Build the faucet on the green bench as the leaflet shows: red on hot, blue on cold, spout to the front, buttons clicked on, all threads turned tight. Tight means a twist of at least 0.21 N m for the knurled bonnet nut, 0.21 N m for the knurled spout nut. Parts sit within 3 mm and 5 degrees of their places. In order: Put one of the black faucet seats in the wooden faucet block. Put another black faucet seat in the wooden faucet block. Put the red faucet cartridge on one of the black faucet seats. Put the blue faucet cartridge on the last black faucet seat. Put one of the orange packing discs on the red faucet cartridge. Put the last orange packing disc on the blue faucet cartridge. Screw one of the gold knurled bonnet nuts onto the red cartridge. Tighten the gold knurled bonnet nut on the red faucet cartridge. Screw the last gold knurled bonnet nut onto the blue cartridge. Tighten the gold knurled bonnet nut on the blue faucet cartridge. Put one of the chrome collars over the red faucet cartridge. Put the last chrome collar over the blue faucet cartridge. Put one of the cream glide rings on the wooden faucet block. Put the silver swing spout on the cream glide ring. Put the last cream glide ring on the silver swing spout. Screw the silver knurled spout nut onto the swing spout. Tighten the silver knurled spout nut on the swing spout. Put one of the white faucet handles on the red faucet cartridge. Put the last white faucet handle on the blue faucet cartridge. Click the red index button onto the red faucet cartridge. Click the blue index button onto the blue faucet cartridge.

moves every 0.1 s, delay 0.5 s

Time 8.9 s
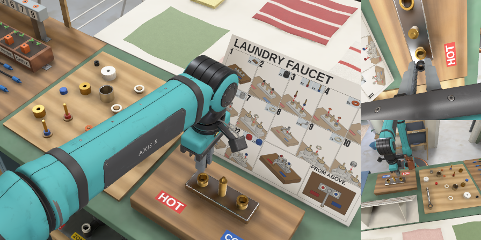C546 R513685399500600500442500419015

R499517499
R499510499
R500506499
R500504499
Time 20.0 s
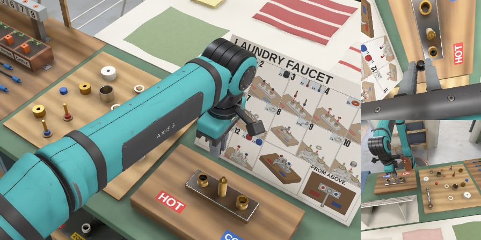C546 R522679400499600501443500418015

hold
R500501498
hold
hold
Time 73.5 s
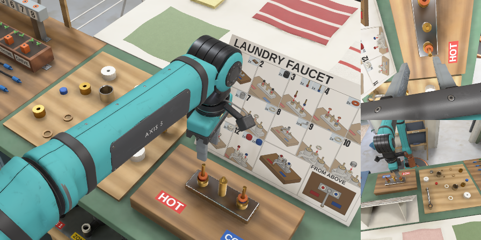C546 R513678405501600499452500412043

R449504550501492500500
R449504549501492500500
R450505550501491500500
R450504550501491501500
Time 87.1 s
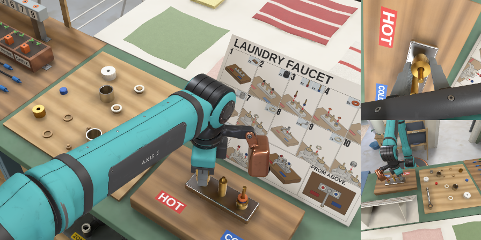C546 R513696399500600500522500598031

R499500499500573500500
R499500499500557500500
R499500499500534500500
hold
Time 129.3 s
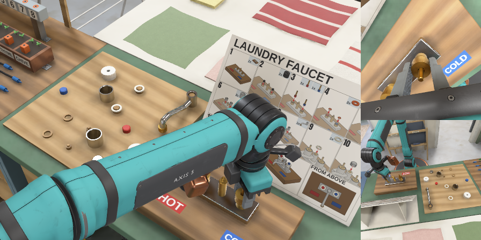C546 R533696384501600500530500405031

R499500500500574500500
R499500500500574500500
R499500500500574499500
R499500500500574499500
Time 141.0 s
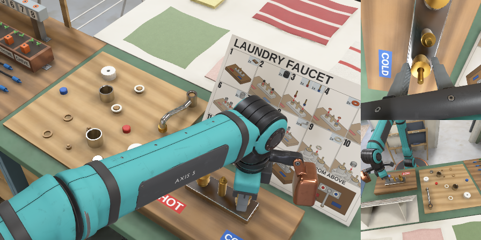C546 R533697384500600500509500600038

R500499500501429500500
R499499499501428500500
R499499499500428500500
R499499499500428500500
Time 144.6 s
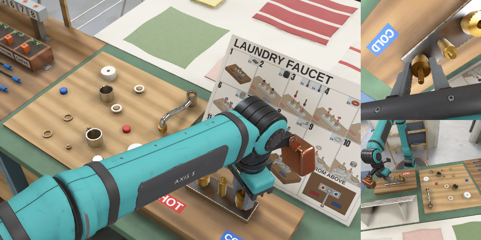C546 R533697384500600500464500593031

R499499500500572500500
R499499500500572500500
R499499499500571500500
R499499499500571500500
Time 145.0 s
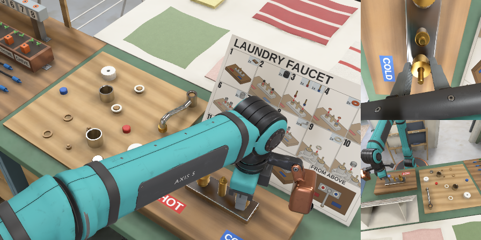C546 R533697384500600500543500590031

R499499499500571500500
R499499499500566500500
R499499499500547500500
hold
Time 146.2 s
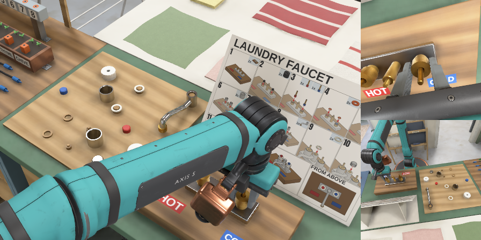C546 R534697384500600500582500442031

R499499500500444500500
R499499499500433500500
R499499499500429500500
R499499499500428499500
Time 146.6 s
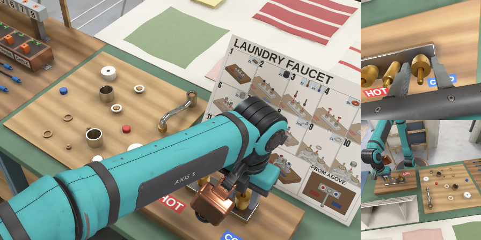C546 R534697384500600500582500443038

R499499500500428499500
R499498500500429499500
R499498499500429500500
R499499499500429500500
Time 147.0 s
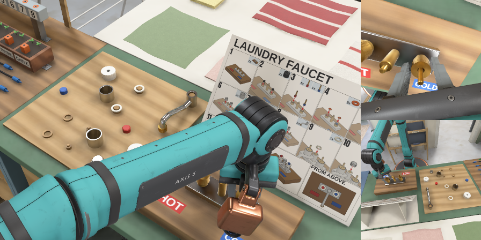C546 R533697384499600500600501499038

R499499499501429500500
R499499499501429500500
R499499499501429500500
R499499499500428500500
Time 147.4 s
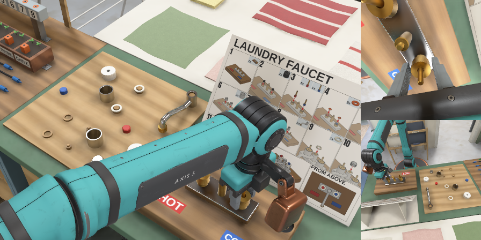C546 R533697384500600500569500572038

R499499500500428500500
R499499500500428500500
R499499500501429500500
R499498499501429500500
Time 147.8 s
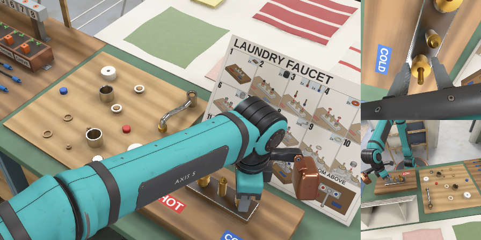C546 R533697384500600500496500600038

R500498499501429500500
R500499499500429500500
R500499499500429500500
R499499500500429500500
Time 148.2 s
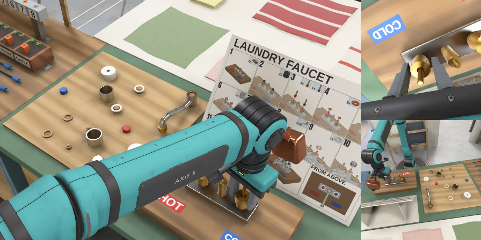C546 R533697384500600499424500565038

R499499499500429500500
R499499500500428500500
R499499499500428500500
R499499500500428500500
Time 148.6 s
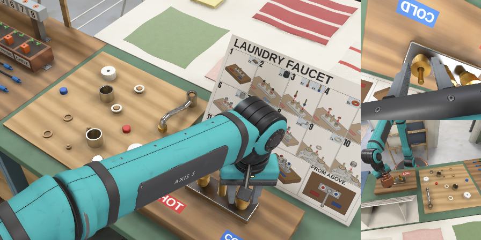C546 R534697384500600500400500490038

R499499499500436500500
R499499500500456500500
R500499499499477500482
hold
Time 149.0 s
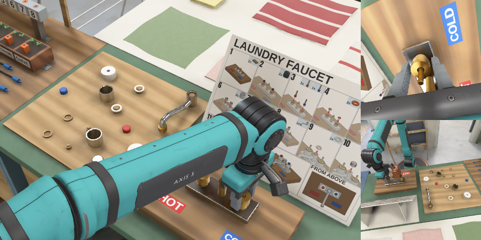C546 R533697384500600500439500421038

hold
hold
R499499500500507500500
R499499500500528500500
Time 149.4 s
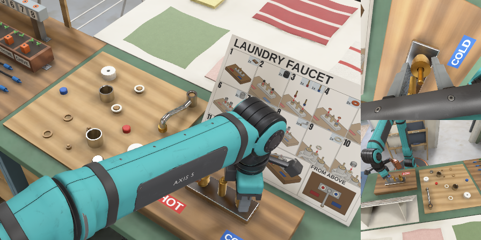C546 R533697384500600501500501400038

R499499500500549500500
R499499500500564500500
R499499499500569500500
R499499499500571500500
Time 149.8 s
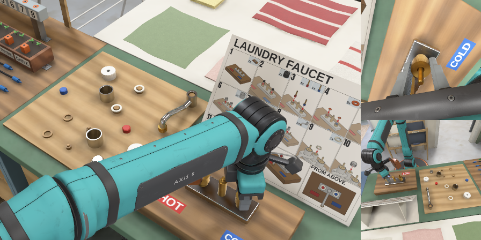C546 R533697384500600500504500400031

R499499499500571500500
R499499499500572500500
R499499499500572500500
R499499499500572500500
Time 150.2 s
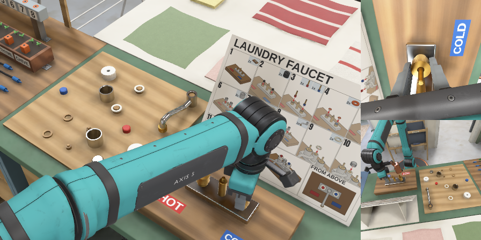C546 R533697384500600500453500412031

R499499499500571500500
R499499499500571500500
R499499499500571500500
R499499499500571500500
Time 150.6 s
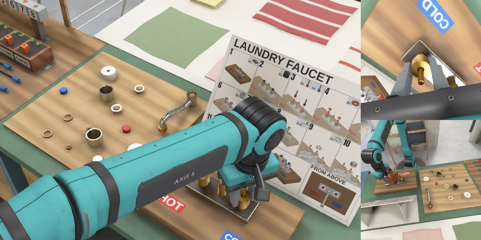C546 R533697384500600500404500473031

R499499499500571500500
R499499499500572500500
R499499500500572500500
R499499500500572500500
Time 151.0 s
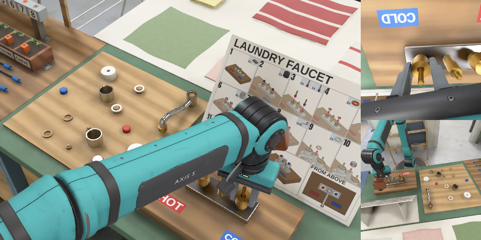C546 R534697384500600500414500551031

R499499500500571500500
R499499500500571500500
R499499500500571500500
R499499500500571500500
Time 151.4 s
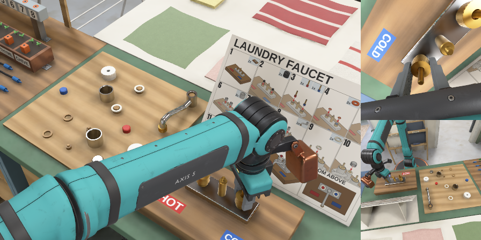C546 R534697384500600500478500598031

R499499500500572500500
R499499500500572500500
R499499500500572500500
R499499500500571500500
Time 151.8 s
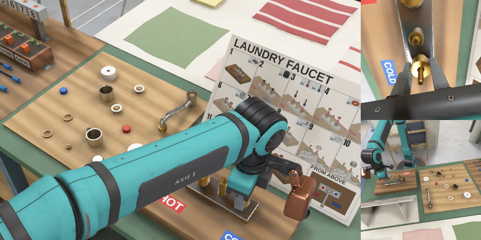C546 R534697384500600500556500583031

R499499500500570500500
R499499500500553500500
R499499500500531500500
hold
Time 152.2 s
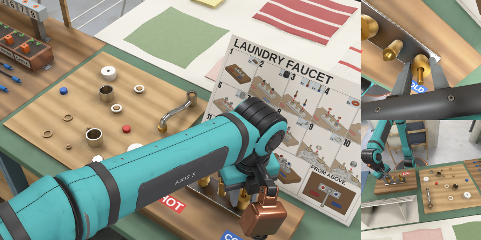C546 R534697384500600500599500516031

hold
hold
hold
R499499500500500500510
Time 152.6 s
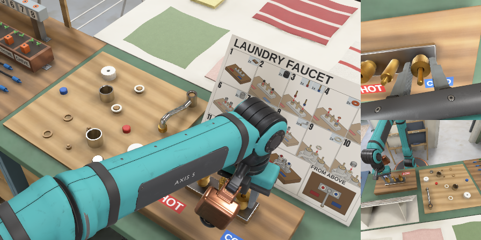C546 R533697384500600500585500447031

R499499500500500500507
hold
hold
R499498499500491500500
R499498499500471500500
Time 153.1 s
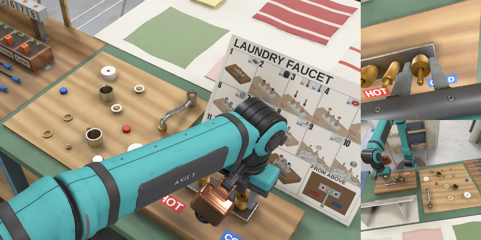C546 R533697384500600500582500442031

R499499499500450500500
R499499499500436500500
R500499500500431499500
R499499500500430499500
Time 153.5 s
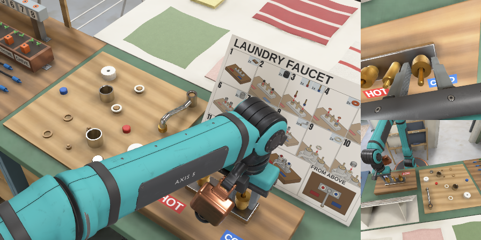C546 R533697384500600500582500442038

R499499500500429499500
R499499499500429500500
R499499499500429500500
R499499499500430500500
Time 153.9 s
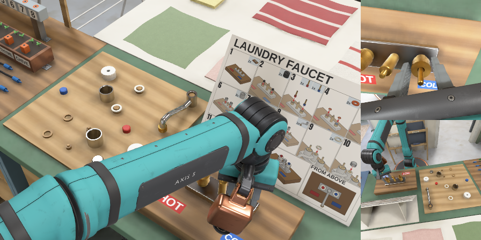C546 R533697384499600500598501483038

R499499499500430500500
R499498499501430500500
R499498500501429500500
R499498500501429500500
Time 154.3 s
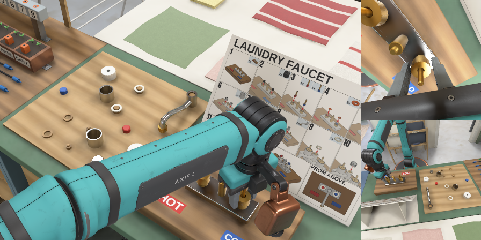C546 R533697384500600500581500559038

R499499500501429499500
R499499499500430500500
R499499499500430500500
R499499499500430500500
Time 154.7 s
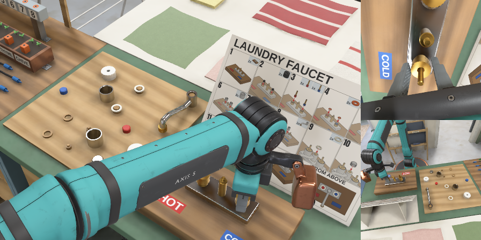C546 R533697384500600499514501599038

R500499499501429500500
R500499499501429500500
R500499499500429500500
R499499500500430500500
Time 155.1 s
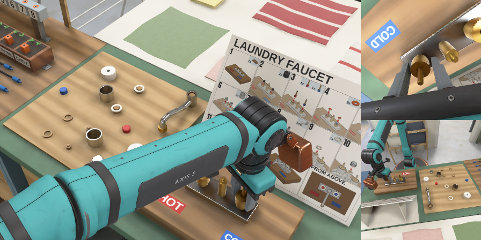C546 R533697384500600500438500579038

R499499500500430500500
R499499500500430500500
R499499499500429500500
R499499499500434500500
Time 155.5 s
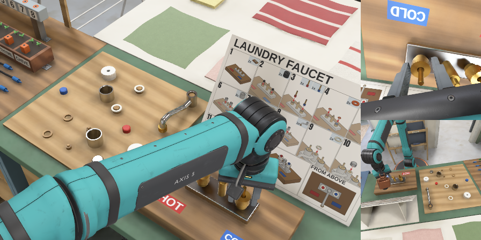C546 R534697384500600500401500510038

R499499499500454501500
R499499500500475500462
hold
hold
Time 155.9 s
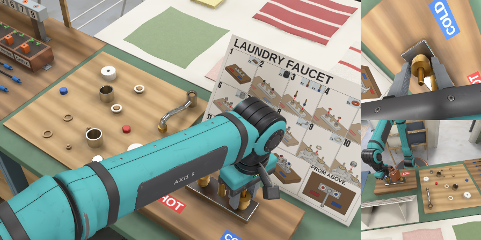C546 R533697384500600500423500436038

hold
R499499499500506500500
R499499499500525500500
R499499499500547500500
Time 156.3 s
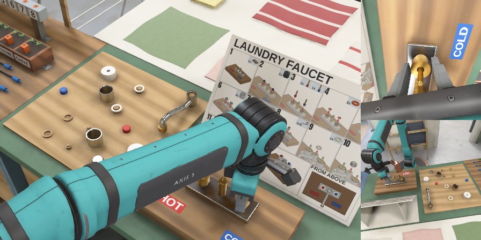C546 R533697384500600500473500404037

R499499500500563500500
R499499500500569500500
R499499500500571500500
R499499499500571500500
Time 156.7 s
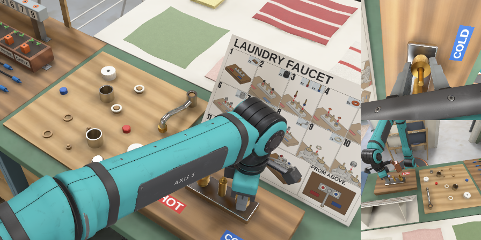C546 R533697384500600500474500404031

R499499499500572500500
R499499499500572500500
R499499499500572500500
R499499499500571500500
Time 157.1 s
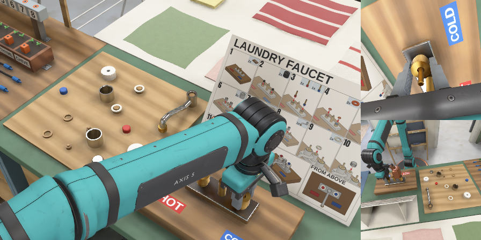C546 R533698384500600500424500435031

R499499499500571500500
R499499500500571500500
R499499500500571500500
R499499500500571500500
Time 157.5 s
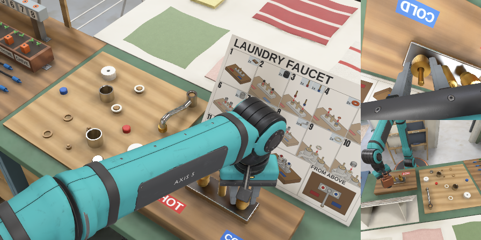C546 R534698384500600500401500511031

R499498500500572500500
R499498500500572500500
R499498500500572500500
R499498500500571500500
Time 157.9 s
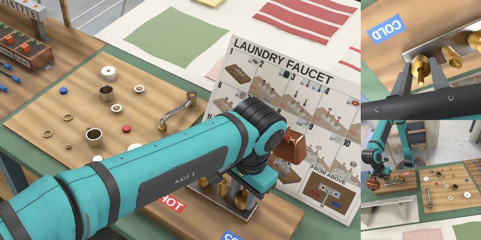C546 R534698384500600500439500580031

R499498500500571500500
R499498500500571500500
R499498500500572500500
R499498500500570500500
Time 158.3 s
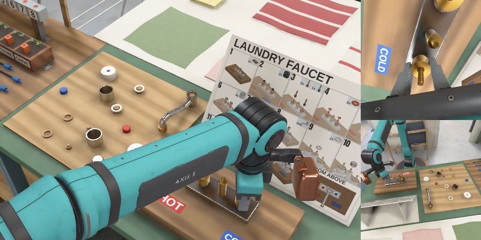C546 R534698384500600500516500599031

R499498500500561500500
R499499500500548500500
R500498500500535500500
R499499499500525500500
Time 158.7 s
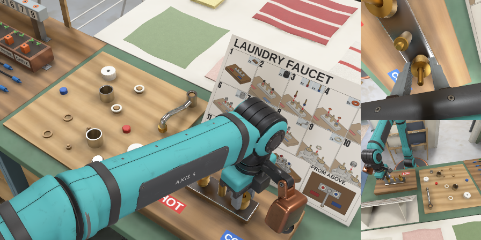C546 R534698384500600500582500557031

R499499500500515500500
hold
hold
hold
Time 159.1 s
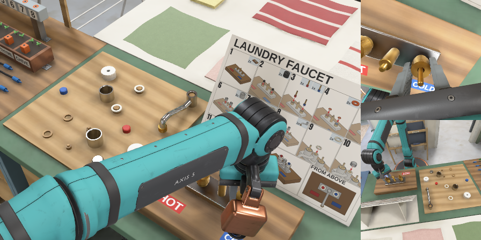C546 R533698384500600500599500490032

R499499500500502500510
hold
hold
R499492499
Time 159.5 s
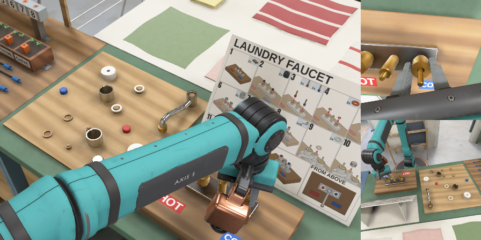C546 R533698384500600500595500469031

R499482499
R497467500
R494453503500500500511
R486451508500497500500
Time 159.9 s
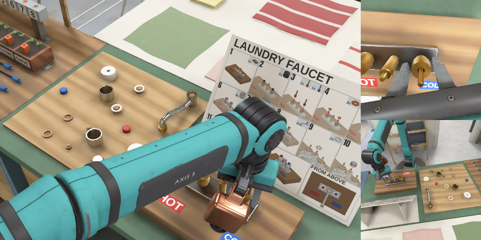C546 R533698384500600500595500468041

R477460513500494500500
R471474516500480500500
R471486517501461500500
R471493517501445500500
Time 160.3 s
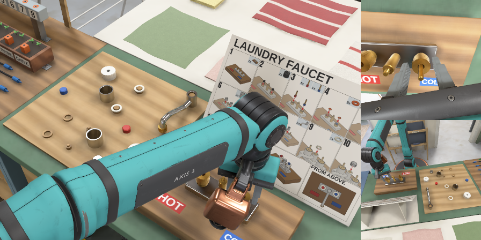C546 R533693384500600500594500467041

R470497517501437500500
R465499520500434500500
R460501523500433500500
R456503526500433500500
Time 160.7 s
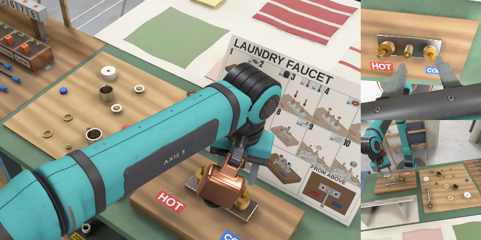C546 R528680388500600499596500474052

R453504528500433500500
R452504528500433500500
R452504528501433501500
R452504528501433501500
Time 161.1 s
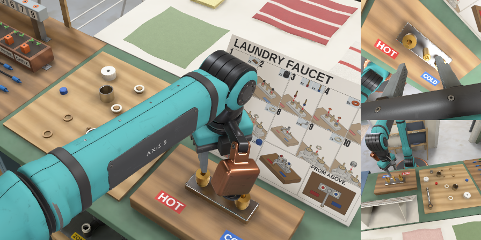C546 R518678394500600500593500538052

R452504528501433501500
R452503529501433500500
R452503529501433500500
R453503529500433501500
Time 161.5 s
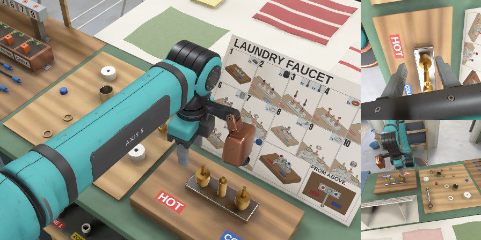C546 R503680403501600499540500591052

R453504528500433501500
R454504528500433501500
R455504527501433501500
R459504525501433501500
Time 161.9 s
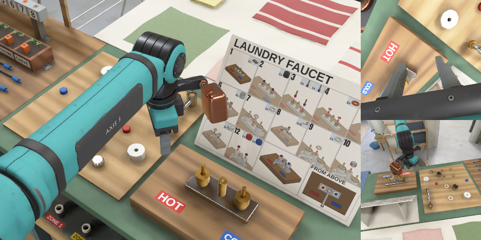C546 R488681412500600499466501594052

R464505521501433501500
R470505517500434501500
R474505515500434501500
R476506514500441501500
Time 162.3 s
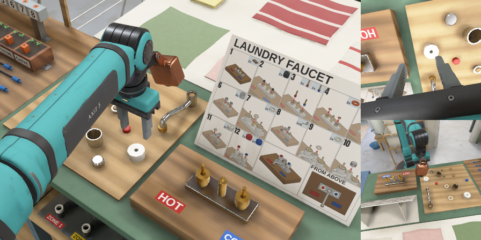C546 R473683422501600499410501544052

R475508515500452501500
R472515517500468501500
R468524519
R471529517
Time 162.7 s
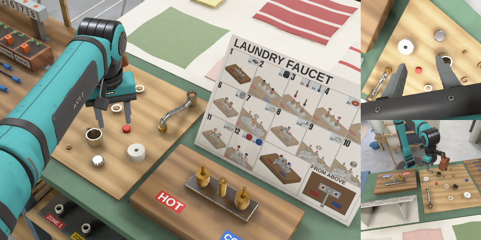C546 R460685429501600500405501469052

R480528511
R490520505
hold
hold
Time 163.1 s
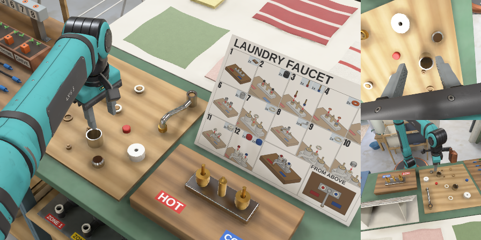C546 R452688435501600500438500422052

R500500499
hold
hold
hold
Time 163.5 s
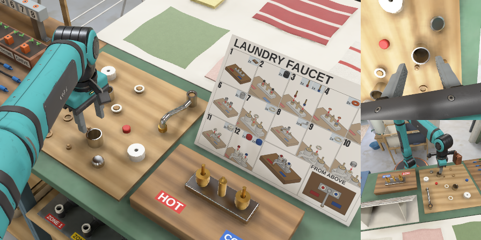C546 R444697439500600499442500418052

hold
R501499498
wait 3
R500500499
R500506499
R501514499
